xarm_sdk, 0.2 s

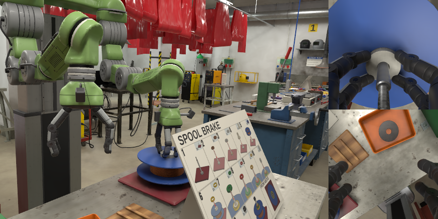R 565 -297 1050, 8 -5 -100, -58 -81 0, 96, tips 18 -56 146, 18 56 147, -18 56 147, -18 -56 146. L 566 29 961, 1 0 -100, 86 -51 1, 30, tips 20 22 146, 18 -24 146, -18 -20 145, -18 21 145. Base. Camera 1067 -648 1254, -60 78 -18, 78 62 5
right.set_servo_cartesian([565.4, -297.3, 1050.3, -179.9, -5.3, -35.6])
right.set_gripper_position(644)
right.move_thumb(18.4, -56.0, 146.5)
right.move_index(18.4, 55.6, 146.6)
right.move_middle(-18.4, 55.8, 146.6)
right.move_ring(-18.4, -56.3, 146.2)
left.set_servo_cartesian([565.7, 28.5, 960.9, 179.5, -0.2, 59.3])
left.set_gripper_position(204)
left.move_thumb(20.5, 22.0, 145.8)
left.move_index(18.4, -24.3, 145.8)
left.move_middle(-18.4, -20.2, 145.5)
left.move_ring(-18.4, 20.6, 145.3)
base.move(0.0, 0.0, 0.0)

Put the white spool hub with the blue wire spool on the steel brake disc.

right.set_servo_cartesian([564.5, -297.3, 1050.8, -179.9, -5.2, -35.6])
right.set_gripper_position(646)
right.move_thumb(18.4, -56.1, 146.5)
right.move_index(18.4, 55.9, 146.6)
right.move_middle(-18.4, 56.2, 146.0)
right.move_ring(-18.4, -56.4, 146.2)
left.set_servo_cartesian([564.0, 29.7, 957.6, 179.7, -0.2, 59.3])
left.set_gripper_position(119)
left.move_thumb(20.5, 23.0, 145.8)
left.move_index(18.4, -24.3, 146.8)
left.move_middle(-18.4, -20.2, 146.5)
left.move_ring(-18.4, 21.6, 145.3)
base.move(-0.1, 0.0, 0.0)
